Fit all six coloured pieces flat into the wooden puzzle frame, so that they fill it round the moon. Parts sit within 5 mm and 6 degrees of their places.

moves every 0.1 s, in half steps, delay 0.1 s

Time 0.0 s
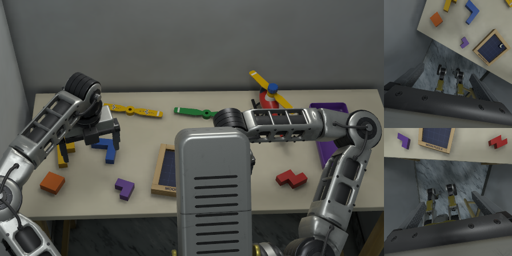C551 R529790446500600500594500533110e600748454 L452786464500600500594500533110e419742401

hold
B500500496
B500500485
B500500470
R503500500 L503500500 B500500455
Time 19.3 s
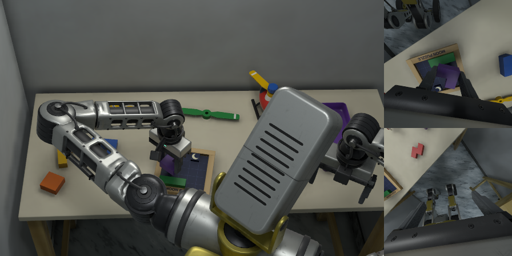C551 R597790444500600500590500456110e653748400 L499842497500600500422500563050e432771475

L532520506502432499500
L520522503500454500500
L508522501500474500500
hold
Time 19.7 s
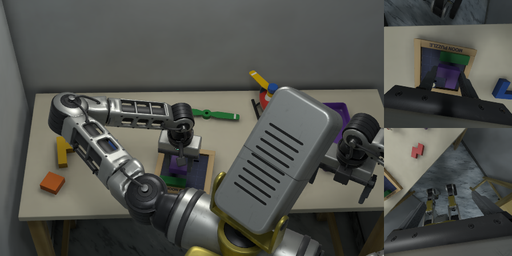C551 R597790444500600500590500456110e653748400 L506846498500600500401500517050e438771481

L500504500
L500500500500500500500
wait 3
L500502500
L498506501
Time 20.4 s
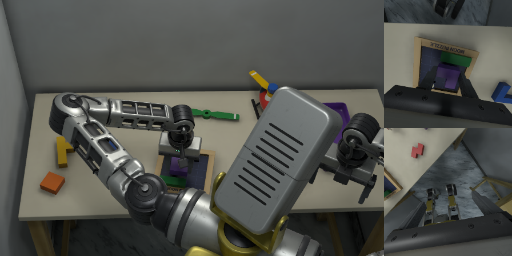C551 R597790444500600500590500456110e653748400 L506848498500600500401500514050e439771481

L498510501
L500510500
L502510499
L500510497
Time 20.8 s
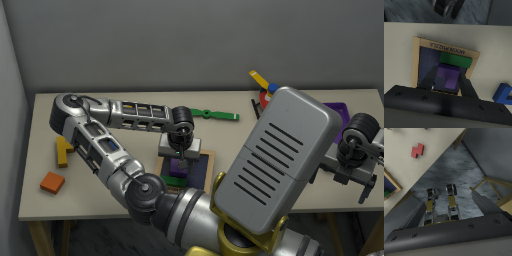C551 R597790444500600500590500456110e653748400 L506850498500600500401500514050e439772482

L498510497
L498510497
L499510498
L500510500
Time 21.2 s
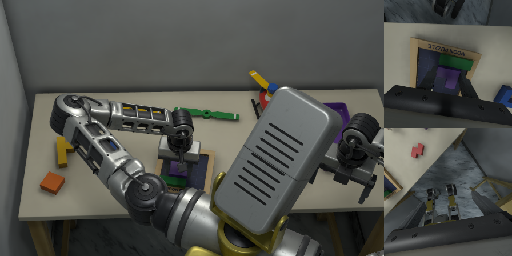C551 R597790444500600500590500456110e653748400 L505852497500600500401500514050e439773482

L500510500
L500510500
L500510500
hold
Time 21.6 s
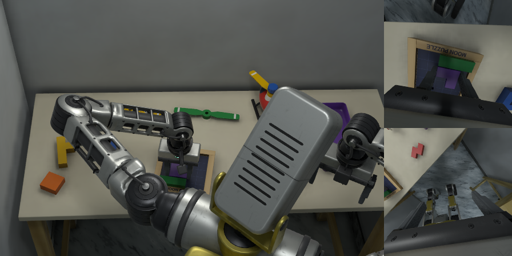C551 R597790444500600500590500456110e653748400 L505854497500600500401500514050e439773482

hold
L500500500500500500510
L500500500500500500509
hold
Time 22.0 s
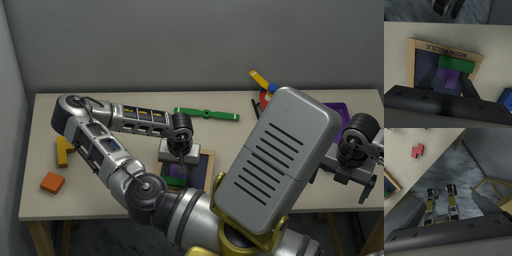C551 R597790444500600500590500456110e653748400 L505855497500600500401500514060e440774482

hold
hold
L500488500
L498472501
L478458507500498500500
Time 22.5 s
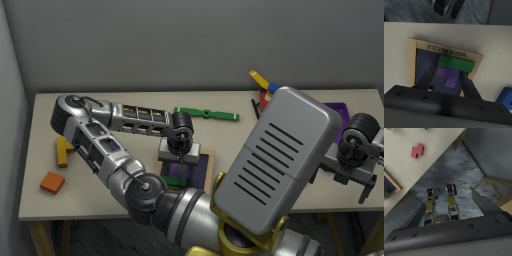C551 R597790444500600500590500456110e653748400 L505853497500600500401500514059e439773482

L449452515500494500509
L419466525500492500500
L395486532500490500500
L383498536500486500500
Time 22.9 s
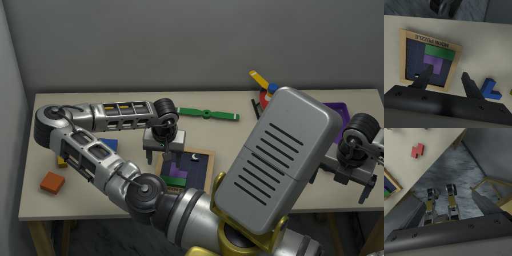C551 R597790444500600500590500456110e653748400 L492845501500600500400500510068e430773473

L381500537498486501500
L383502536500486503500
L381502537501484502500e477514445
L380500536500484500500e483516456
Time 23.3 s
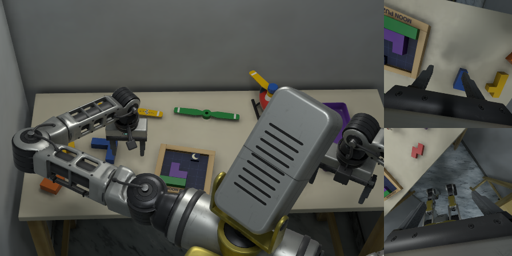C551 R597790444500600500590500456110e653748400 L469845509500600500400500500068e420776458

L383500536500486500500e489510471
L383500536501486502500e494508482
L383500536501486502500
L389506534501488502500
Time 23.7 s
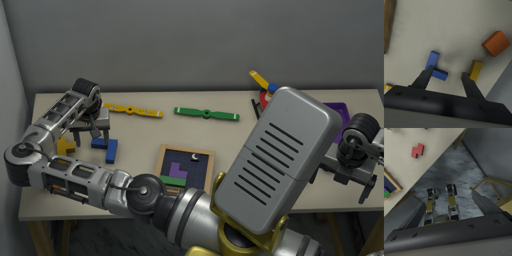C551 R597790444500600500590500456110e653748400 L440845518501600500401501487068e417779450

L402514532501490502500
L433522524
L469528512501498502500
L494520505
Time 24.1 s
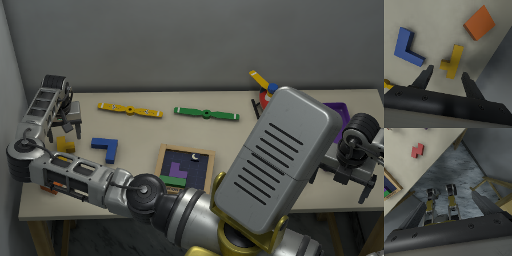C551 R597790444500600500590500456110e653748400 L421848523501600500402501481068e418778452

L498508501
hold
hold
L503506500
L504516499498498501500
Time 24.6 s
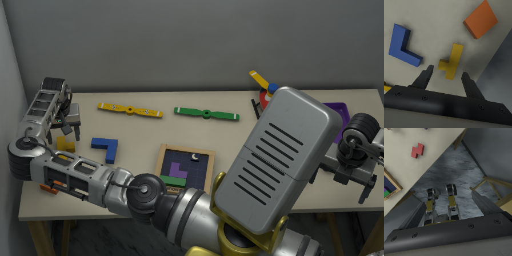C551 R597790444500600500590500456110e653748400 L421850523500600500402500481068e418777453

L502530499
L500538500
L500534500
L501522502
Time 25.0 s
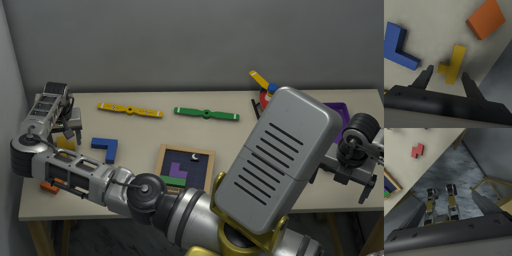C551 R597790444500600500590500456110e653748400 L421856523500600499402499480068e419777455

L500510500
hold
hold
L500500500500500500470
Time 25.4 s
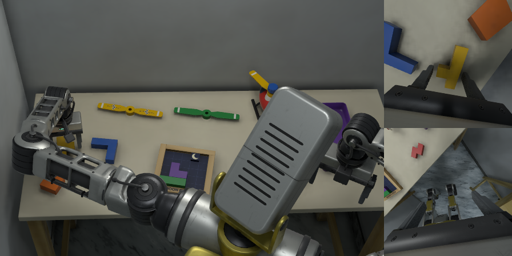C551 R597790444500600500590500456110e653748400 L421859523500600500402500480068e420777457

hold
hold
hold
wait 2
L500484500
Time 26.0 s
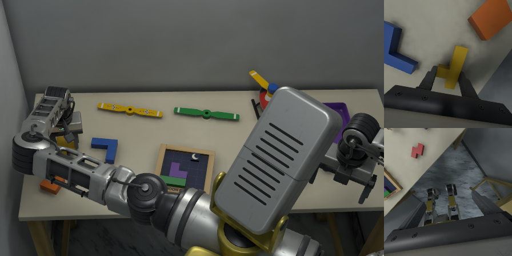C551 R597790444500600500590500456110e653748400 L421859523500600500402499480050e420777457

L503466500
L513442498500502500500
L534424495500506500500
L567434490500510500500e495510484
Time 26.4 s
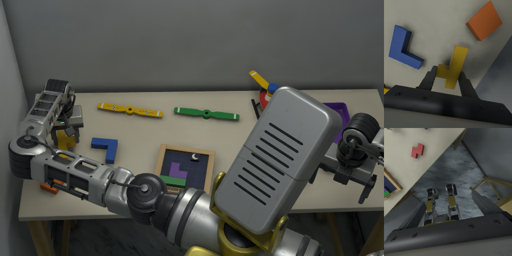C551 R597790445500600500590500456110e653748400 L424850523500600500402500481050e419777454

L597458486500512500500
L613480485499514498500
L617494481499514498500
L619498483499516498500
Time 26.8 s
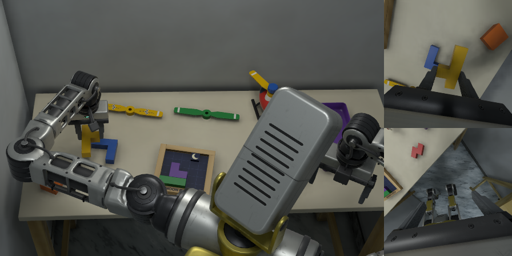C551 R597790444500600500590500456110e652748400 L445841520500600500400500491050e418778453

L619500483499516498500
L619500483499516498500
L619500483500516500500
L617500484500514500500e543482563
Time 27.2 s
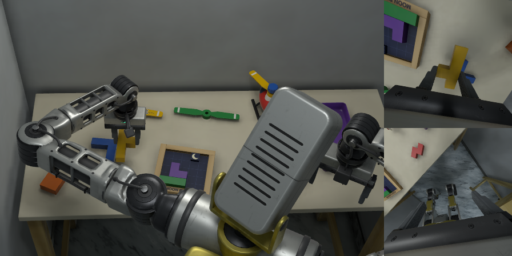C551 R597790444500600500590500456110e652748400 L471841516500600500400500503050e422775462

L614502483499514498500e551478567
L607510484499512498500e554480564
L592518487500510500500e555488559
L557524493502506499500e540498538
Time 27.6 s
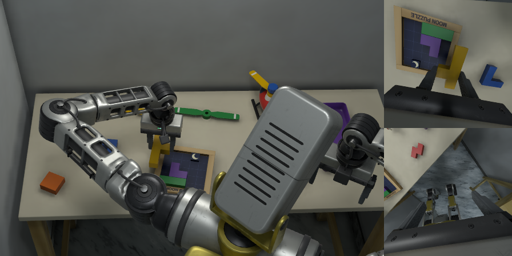C551 R597791444500600500590500456110e653748400 L495843512499600500401499513050e433771476

L523528498e520502517
L504520499
hold
hold
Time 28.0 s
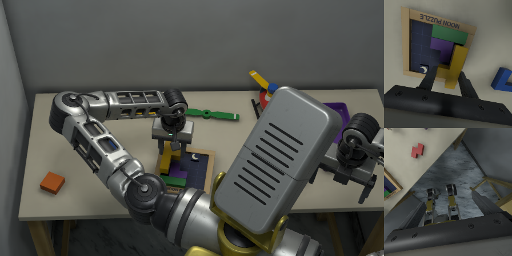C551 R597790444500600500590500456110e653748400 L501848512500600500401500515050e439771482

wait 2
L499500498
L499504498
L500508500
L498510501
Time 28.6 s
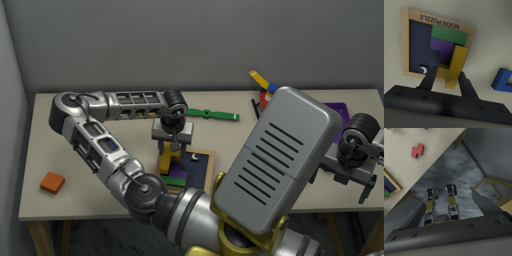C551 R597790444500600500590500456110e653748400 L500848511500600500401500515050e438771481

L498510501
L502508499
L504508495
L504510495
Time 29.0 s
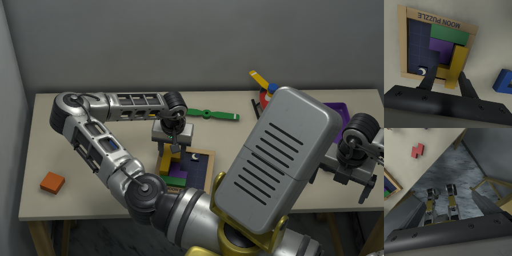C551 R597790444500600500590500456110e653748400 L501850511500600500401500515050e439771482

L500510497500498500500
L500510500
L498510501
L498510501
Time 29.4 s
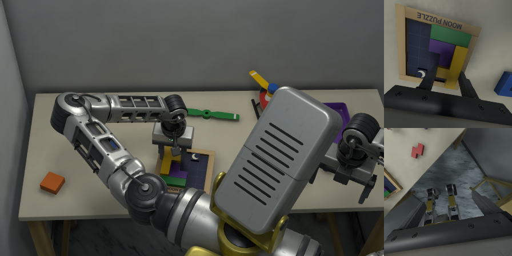C551 R597790444500600500590500456110e653748400 L501853511500600500401500514050e439772482

L498508501
L500508500
hold
hold
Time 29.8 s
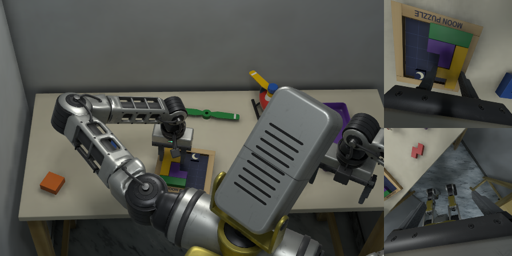C551 R597790444500600500590500456110e653748400 L501854511500600500401500514050e440773483

L500500500500500500510
L500500500500500500508
hold
L500490500
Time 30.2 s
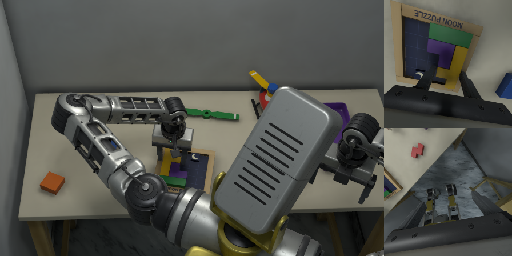C551 R597790444500600500590500456110e653748400 L501855511500600500401500514058e440773483

L500476500
L483462497500502500500
L455452489500504500509
L423462482500506500500
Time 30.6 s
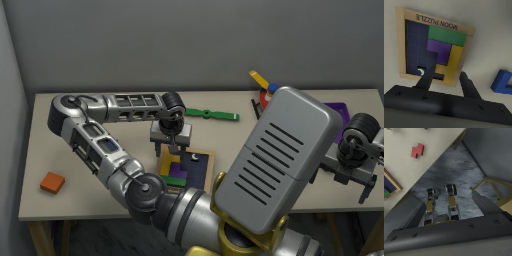C551 R597790445500600500590500456110e653748400 L498848510500600500401500515058e438772481

L396482477500508500500
L384496473498510501500
L383500472498510501500
L381502473500510500500e454530393
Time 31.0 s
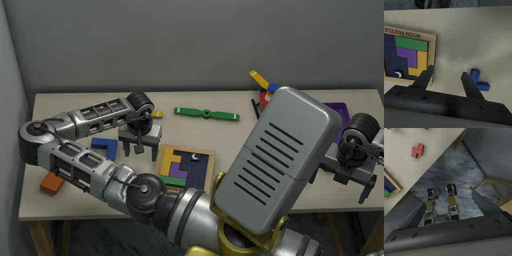C551 R597790444500600500590500456110e653748400 L475844505500600500402500521067e423775462

L380502471500512500500e465534392
L380500471500512500500
L381500473500512500500
L380502471500512503500
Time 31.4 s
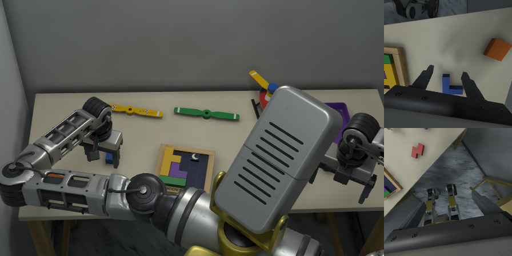C551 R597790444500600500590500456110e653748400 L449844499501600500404501529067e414781438

L381500473500512503500e496510431
L387506474498510501500e500510446
L396512477500508500500e502506462
L425520483500506500500e501500474
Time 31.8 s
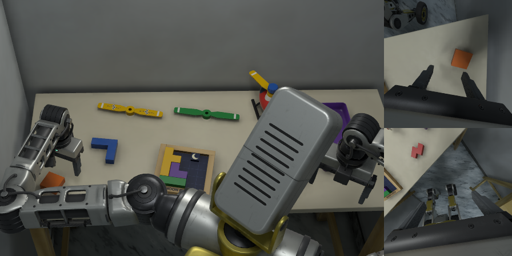C551 R597790444500600500590500456110e653748400 L423845493501600500407501537067e413784423

L464528492e501502494
L489524498500502503500
hold
hold
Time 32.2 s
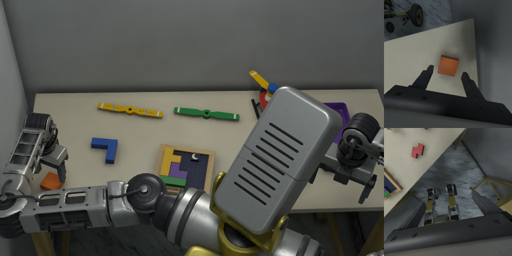C551 R597790445500600500590500456110e653748400 L416850491500600500408500539067e414784420

hold
hold
L500508500
L500518500
L498530501
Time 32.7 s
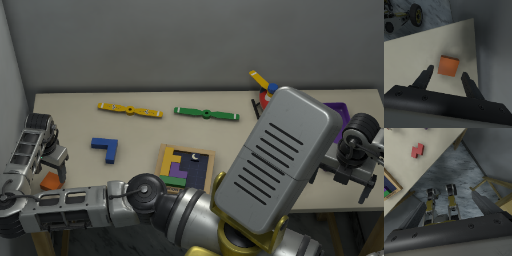C551 R597790444500600500590500456110e653748400 L416850492500600500408500539067e413784420

L500538500
L500532500
L500520500e501508502
L500510500
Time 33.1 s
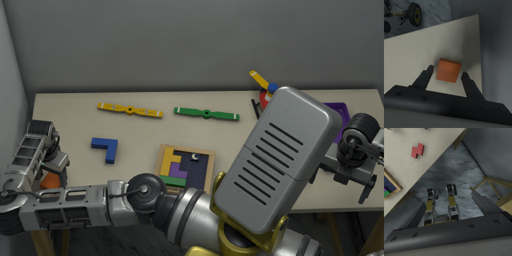C551 R597790444500600500590500456110e653748400 L416858492500600500408500539067e413784422

hold
hold
L501500502500500500470
hold
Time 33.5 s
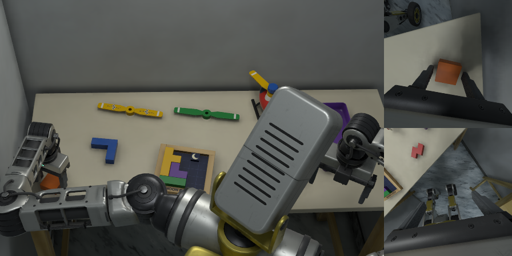C551 R597790444500600500590500456110e653748400 L416859492500600500408500539067e414785422

L500500500
hold
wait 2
L500484500
L503466500500502500500
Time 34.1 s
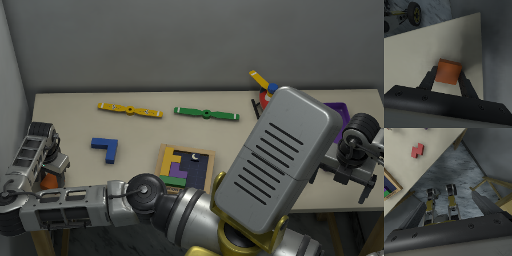C551 R597790444500600500590500456110e653748400 L416859492500600500408500539050e414785422

L514442499500508500500e500494493
L532426499500516500500e500494493
L566436502500526500500e498492501
L596458502499532498500e499494518
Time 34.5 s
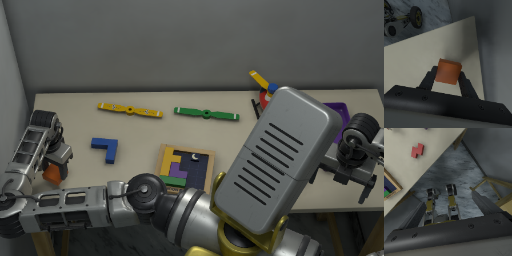C551 R597790444500600500590500456110e653748400 L421845492500600500412499547050e413784420

L611478503499538498500e498492531
L616492502500540500500e499492543
L616500502500542500500e501494556
L613500502499544498500e503490565
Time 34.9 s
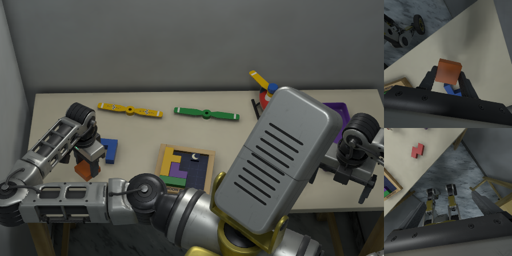C551 R597790444500600500590500456110e653748400 L445841492499600500429499570050e413782426

L613500502499546498500e507490574
L614500501499546498500
L613500502502546499500
L613502502502544499500
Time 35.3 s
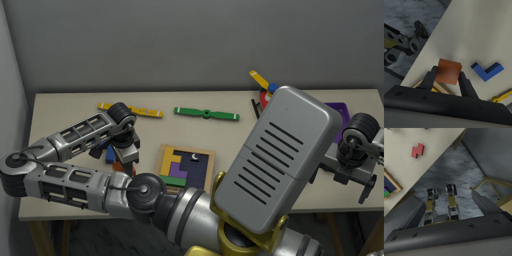C551 R597790444500600500590500456110e653748400 L470841492499600500458500591050e415779443

L613500502499544498500
L613500502499542498500
L616500502499540498500
L616500502500538500500
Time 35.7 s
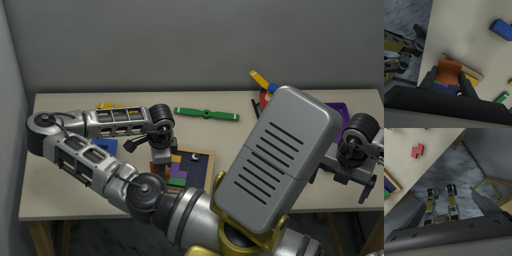C551 R597790444500600500590500456110e653748400 L495842492499600500489500599050e426773468

L606508502502532499500
L592518500500526497500
L558526502499518498500
L524526502e527504517
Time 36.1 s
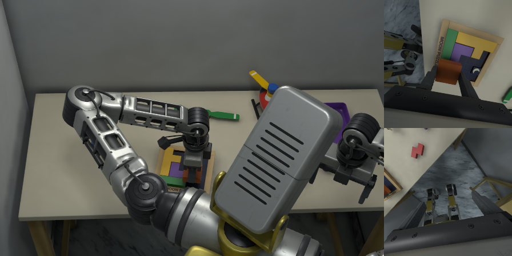C551 R597790444500600500590500456110e653748400 L517844493500600500512500599050e446771487

L504518499502502499500e508500504
L500504500
hold
hold
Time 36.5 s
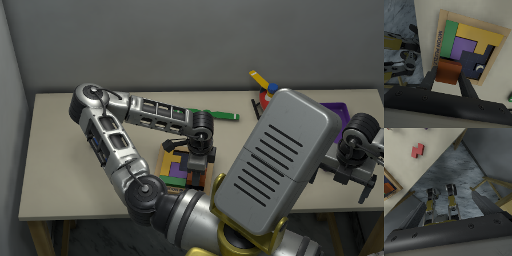C551 R597790444500600500590500456110e652749400 L518847493500600500514500599050e449771489

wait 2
L500502500
L500506500
L500510500
L500510500
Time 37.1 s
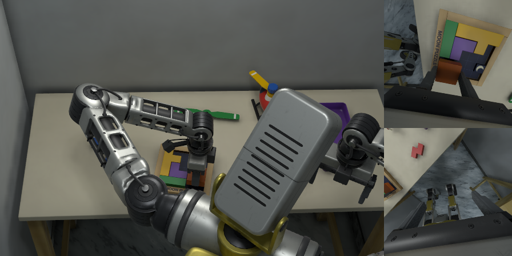C551 R597790444500600500590500456110e652749400 L518848493500600500514500599050e450772489

L500510500
L497510500
L496510501
L497510500
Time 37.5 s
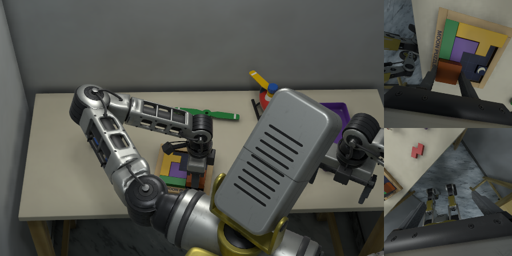C551 R597790444500600500590500456110e652749400 L518851493500600500514500599050e450772489

L499510498
L500510497
L500510497
L500510497
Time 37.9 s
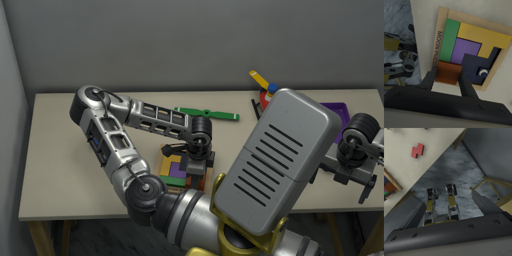C551 R597790444500600500590500456110e652749400 L518853492500600500514500599050e450773490

L502508499
hold
L500502500
hold
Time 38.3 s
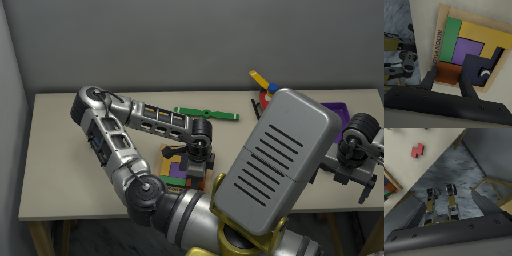C551 R597790444500600500590500456110e652749400 L518854492500600500514500599050e450774490

hold
L500500500500500500510
L500500500500500500509
hold
L500488500
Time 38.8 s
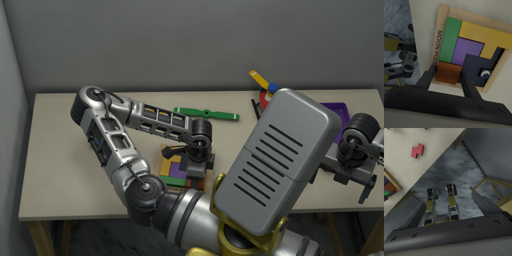C551 R597790444500600500590500456110e652749400 L518854492500600500514500599060e450774490

L503472500
L522458503500496500500
L549452506500488500509
L581466510498480501500
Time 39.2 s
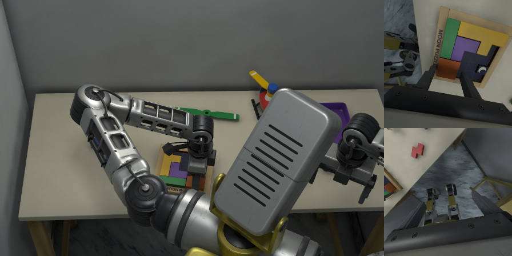C551 R597790444500600500590500456110e652749400 L520849493500600500513500599059e451772490

L605486512500474500500e607488541
L618500513500468500500
L618502513500466500500
L617502511500464500500
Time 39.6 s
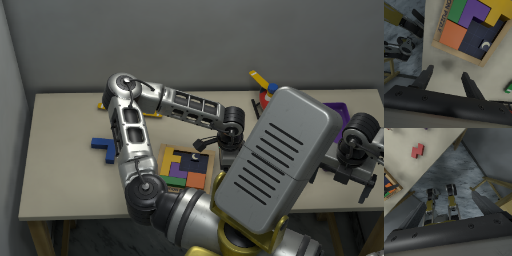C551 R597790445500600500590500456110e653748400 L541844495499600500494500600068e472770498

L617500514502464499500
L617500514502466499500
L618500516502466499500
L611506513500470497500
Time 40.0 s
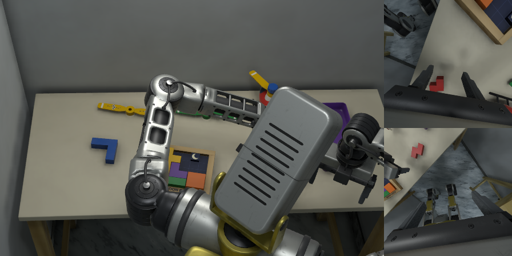C551 R597790444500600500590500456110e653748400 L567845498499600500467500595068e497772499

L598514512500476497500
L566522509502484499500
L529528506
L506522505502498499500
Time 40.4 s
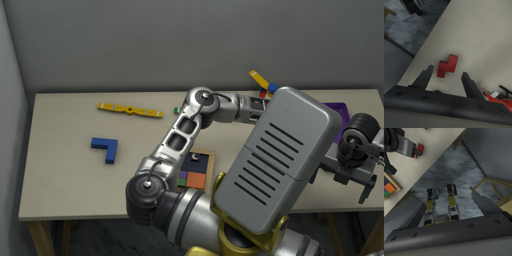C551 R597790444500600500590500456110e653748400 L588847499500600499450500587068e518777493

hold
hold
L501508502
L501518502
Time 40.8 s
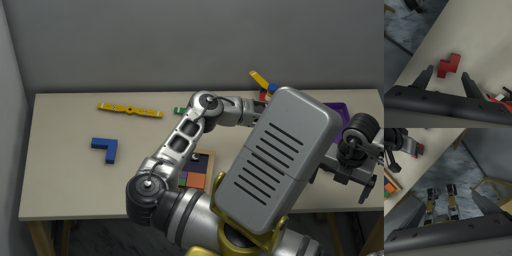C551 R597790444500600500590500456110e653748400 L589850500500600500450500586068e519778492

L500530500
L500538500
L500532500
L500522500
